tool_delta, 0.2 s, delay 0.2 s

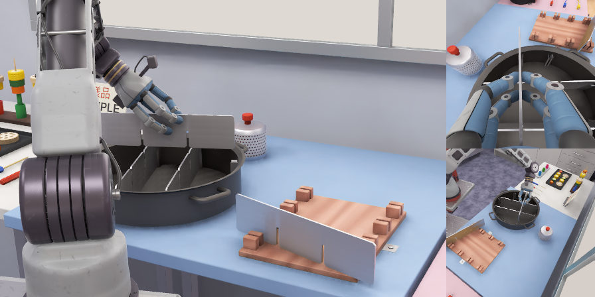R -130 505 1583, 72 68 -12, -17 0 -99, 0, tips 19 -6 146, 18 6 146, -18 6 146, -18 -7 146. Base. Camera 656, -1 34 94, 100 3 0

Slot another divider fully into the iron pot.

R476501525499500499500t500525485i500465476m500467479r500532479 B500500500
